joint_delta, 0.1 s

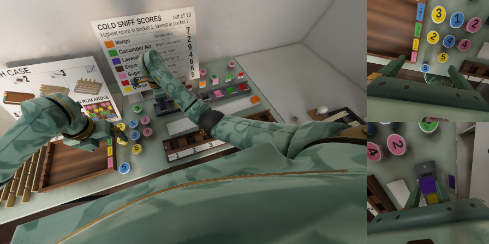R joints 45 -12 -26 72 129 145 62, 515 -29 84, 0 -1 -100, 100 0 0, 37. L joints 47 47 -52 133 117 -139 124, 342 201 142, 0 0 -100, 0 -100 0, 110. Torso joints 337. Base. Camera 128 -19 573, 44 -14 -89, -30 -95 0

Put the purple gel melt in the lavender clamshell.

R497497505496500490503496 B500500500
